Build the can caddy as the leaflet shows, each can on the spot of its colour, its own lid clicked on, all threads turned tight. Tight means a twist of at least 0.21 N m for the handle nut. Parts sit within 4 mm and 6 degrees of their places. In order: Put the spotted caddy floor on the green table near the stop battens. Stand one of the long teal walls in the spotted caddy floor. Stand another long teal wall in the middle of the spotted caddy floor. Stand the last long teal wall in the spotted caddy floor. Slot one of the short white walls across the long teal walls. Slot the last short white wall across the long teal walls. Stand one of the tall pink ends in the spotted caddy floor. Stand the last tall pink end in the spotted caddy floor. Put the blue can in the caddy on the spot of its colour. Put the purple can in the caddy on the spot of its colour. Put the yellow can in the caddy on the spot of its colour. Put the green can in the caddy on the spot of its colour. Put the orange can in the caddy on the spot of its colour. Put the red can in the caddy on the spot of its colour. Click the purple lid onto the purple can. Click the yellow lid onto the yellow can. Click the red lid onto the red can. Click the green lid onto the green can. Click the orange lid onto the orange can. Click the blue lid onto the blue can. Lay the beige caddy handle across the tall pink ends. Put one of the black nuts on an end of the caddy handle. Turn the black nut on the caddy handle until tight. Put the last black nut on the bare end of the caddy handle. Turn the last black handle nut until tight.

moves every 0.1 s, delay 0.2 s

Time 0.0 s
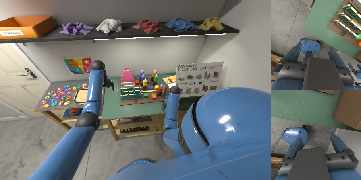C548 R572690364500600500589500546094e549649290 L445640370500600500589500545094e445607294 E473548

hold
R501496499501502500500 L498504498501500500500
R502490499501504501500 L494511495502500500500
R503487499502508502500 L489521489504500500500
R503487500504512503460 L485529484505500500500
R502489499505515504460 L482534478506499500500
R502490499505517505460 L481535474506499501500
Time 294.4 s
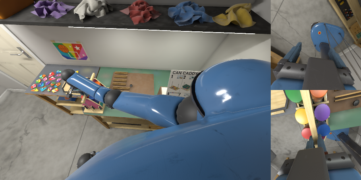C558 R403665342500600500600500492017e473607304 L433714237500600500587500550094e472632170 E472558

hold
hold
hold
R501490499
R501482500
R504477501
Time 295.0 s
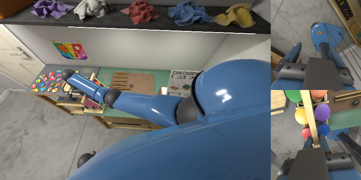C558 R403665342500600500600500492028e473607303 L434714237500600500587500550094e472632170 E472558

R510475502
R520486504500498499500
R530501506500497499520
R537516508500496500500
R540525509500494500500
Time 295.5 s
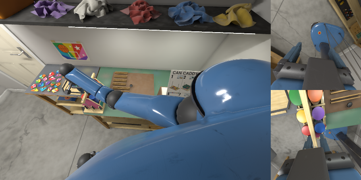C558 R408655343500600500600500494028e476611304 L434714237500600500587500550094e472632170 E472558

R540529509500494500500
R538531508500494500500
R537532507500494499500
R537532508500493499500
R537531508500493500500
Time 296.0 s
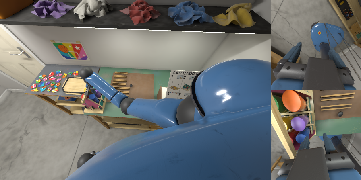C558 R431670347499600500600501505048e495630301 L433714236500600500587500550094e472632170 E472558

R537532508500494500500
R538532508500494500500
R538532508500494500500
R536532508500494499500
R534533507501494499500
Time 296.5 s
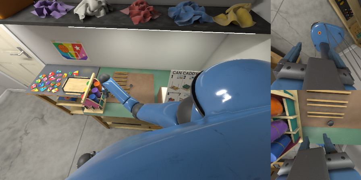C558 R450686351500600500599500517048e508638297 L433714237500600500587500550094e472632170 E472558

R528533506501495500500
R521532504500497500500
R513525502
R506517501
R501508501
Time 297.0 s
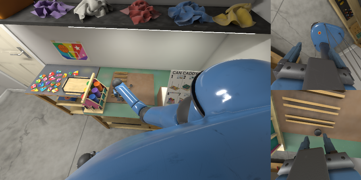C558 R467704355500600500597500526048e518643294 L433714237500600500587500550094e472632170 E472558

R500502500
hold
hold
R499506500
R499513500500499500500
